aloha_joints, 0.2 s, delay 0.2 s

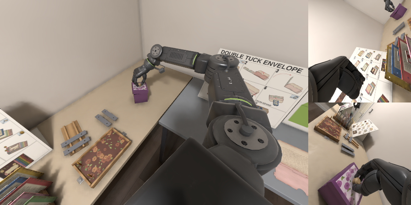R joints 81 66 -86 78 126 -60 -72, 559 -340 115, 14 7 -99, 34 93 11, 13, tips 12 25 104, 20 51 105, 5 51 105, -9 36 47, -19 35 43. L joints 36 124 -61 128 -133 -13 -150, 409 405 202, 55 1 -84, -70 55 -45, 0, tips 18 -36 68, 15 -37 103, 5 -36 63, -9 -34 56, -18 -32 50. Torso joints 668. Base. Head -42 48. Camera 111 -53 536, 50 -45 -74, -67 -74 0
[0.623, 2.157, -1.059, 2.239, -2.329, -0.221, -2.621, 0.00, 0.018, -0.036, 0.068, 0.015, -0.037, 0.103, 0.005, -0.036, 0.063, -0.009, -0.034, 0.056, -0.018, -0.032, 0.050, 1.420, 1.148, -1.507, 1.358, 2.192, -1.045, -1.254, 0.17, 0.012, 0.025, 0.104, 0.020, 0.051, 0.105, 0.005, 0.051, 0.105, -0.009, 0.036, 0.047, -0.019, 0.035, 0.043, 0.668, 0.000, 0.000, 0.000, -0.732, 0.837]

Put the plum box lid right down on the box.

[0.623, 2.157, -1.059, 2.239, -2.329, -0.221, -2.621, 0.00, 0.018, -0.037, 0.068, 0.015, -0.038, 0.104, 0.005, -0.036, 0.063, -0.009, -0.033, 0.056, -0.018, -0.032, 0.050, 1.444, 1.159, -1.535, 1.448, 2.073, -0.992, -1.172, 0.00, 0.014, 0.035, 0.101, 0.019, 0.045, 0.103, 0.005, 0.047, 0.103, -0.009, 0.036, 0.047, -0.018, 0.035, 0.043, 0.668, 0.000, 0.000, -0.001, -0.731, 0.837]
